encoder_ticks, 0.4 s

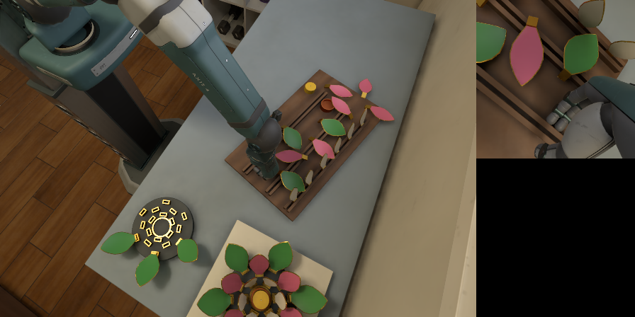R joints 4 60 81 38 14, 597 -16 37, -57 19 -80, 76 -25 -60, 29, tips 15 25 124, 21 67 125, 4 69 126. Torso joints 686. Base. Camera 702 -266 710, -21 32 -92, 89 46 -4
2095,2732,2972,2483,2210,29,15,25,124,21,67,125,4,69,126,686,0,0,2048

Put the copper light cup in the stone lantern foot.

2093,2723,2992,2473,2217,28,15,25,124,21,68,125,4,66,125,686,0,0,2048
